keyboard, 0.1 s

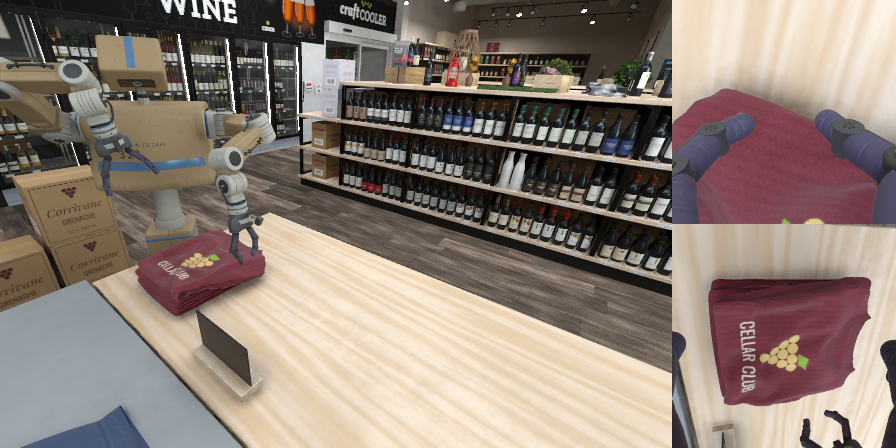R -625 327 947, 15 97 18, 60 -24 77, 126, tips 0 -74 146, 0 74 147. L -265 539 861, 13 99 -10, -40 -4 -92, 40, tips 0 29 146, 0 -28 147. Base. Camera 1469, 1 44 90, 100 -3 0

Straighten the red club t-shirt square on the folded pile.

L> a1 r2 w4 q3
